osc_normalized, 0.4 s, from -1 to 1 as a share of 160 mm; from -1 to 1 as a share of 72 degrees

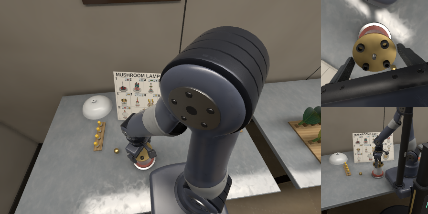R 245 203 129, 1 0 -100, -79 61 -1, 101. Base. Head -7 53. Camera 14 145 750, 60 -7 -80, -12 -99 0

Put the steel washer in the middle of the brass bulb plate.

[-0.001, -0.001, 0.038, 0.001, 0.005, 0.000, -0.99, 0.000, 0.000, 0.000, 0.000, 0.000]
